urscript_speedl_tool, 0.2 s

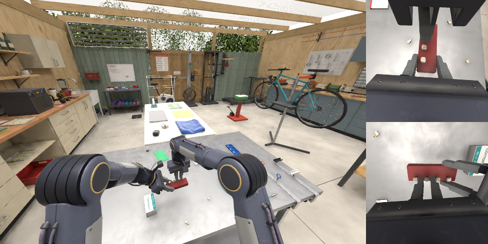R -23 559 475, -2 100 0, -90 -2 -43, 15. L -67 592 451, 67 70 25, 34 0 -94, 40. Base. Camera 691, 0 43 90, 100 0 0

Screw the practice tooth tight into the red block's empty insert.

speedl(in_tool([-0.001, 0.000, -0.002, 0.00, 0.00, -1.98]), a=5) # right
rq_move(221) # right
speedl(in_tool([0.000, 0.000, 0.000, 0.00, 0.00, 0.00]), a=5) # left
rq_move(186) # left
set_base([0.000, 0.000, 0.00])
